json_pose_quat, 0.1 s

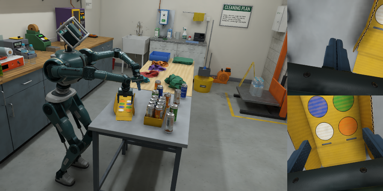R 520 -2 903, -7 19 -98, 95 32 0, 96. L 545 290 916, 30 -13 -95, -92 -31 -25, 0. Base. Camera 1101 -1555 1659, -25 89 -39, 95 29 7
{"right": {"position": [0.520, -0.002, 0.903], "rotation": [0.084, -0.581, -0.807, -0.059], "gripper": 0.096}, "left": {"position": [0.545, 0.290, 0.916], "rotation": [0.037, -0.794, 0.585, -0.160], "gripper": 0.000}, "base": [0.000, 0.000, 0.000]}

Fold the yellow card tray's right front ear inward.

{"right": {"position": [0.520, -0.002, 0.859]}, "left": {"position": [0.545, 0.289, 0.916], "rotation": [0.038, -0.794, 0.586, -0.160], "gripper": 0.005}}
